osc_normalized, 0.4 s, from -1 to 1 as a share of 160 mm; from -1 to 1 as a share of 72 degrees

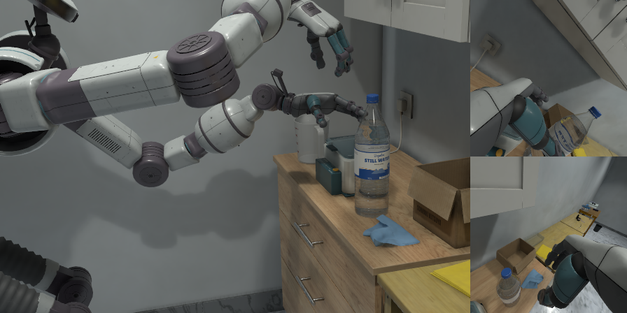R 849 -185 428, 25 15 -96, 35 -94 -5, 58, tips 21 19 153, 34 97 155, 9 97 155. L 943 -15 239, 23 -93 -27, -97 -24 0, 114, tips 21 9 153, 30 -125 155, 6 -125 155. Camera 332 -1610 699, 17 93 -31, 98 -20 -6

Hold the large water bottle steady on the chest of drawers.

[0.131, 0.300, -0.030, -0.078, 0.132, -0.017, 0.02, 0.000, 0.000, 0.000, 0.000, 0.000, 0.000, 0.000, 0.000, 0.000, 0.075, -0.309, -0.194, -0.036, -0.015, -0.005, -0.91, 0.000, 0.000, 0.000, 0.000, 0.000, 0.000, 0.000, 0.000, 0.000]
